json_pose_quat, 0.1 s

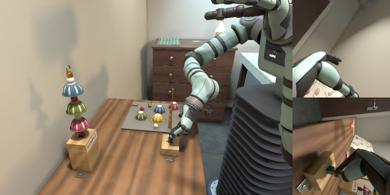R 523 77 62, 62 -20 -76, 33 95 1, 0, tips 13 32 104, 14 43 105, 5 37 60. L 546 315 475, 94 -35 1, -33 -88 -34, 81, tips 13 10 103, 18 -89 104, 3 -90 105. Base. Camera 690 601 483, -13 -88 -45, -99 16 -1
{"right": {"position": [0.523, 0.077, 0.062], "rotation": [0.345, 0.157, 0.924, -0.052], "gripper": 0.000, "thumb": [0.013, 0.032, 0.104], "index": [0.014, 0.043, 0.105], "middle": [0.005, 0.037, 0.060]}, "left": {"position": [0.546, 0.315, 0.475], "rotation": [0.004, 0.661, -0.245, 0.709], "gripper": 0.081, "thumb": [0.013, 0.010, 0.103], "index": [0.018, -0.089, 0.104], "middle": [0.003, -0.090, 0.105]}, "base": [0.000, 0.000, 0.000]}

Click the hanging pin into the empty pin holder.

{"right": {"position": [0.523, 0.078, 0.062], "thumb": [0.014, 0.044, 0.100], "index": [0.016, 0.031, 0.101], "middle": [0.005, 0.037, 0.057]}, "left": {"middle": [0.003, -0.089, 0.105]}}
